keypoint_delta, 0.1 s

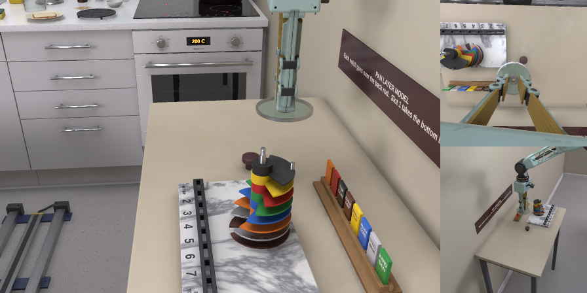R 121 315 796, 1 100 1, 3 -1 100, 27. Base. Camera 1377, 0 47 88, 100 0 0

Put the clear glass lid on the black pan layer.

R486482445498499509498501486 B500500500
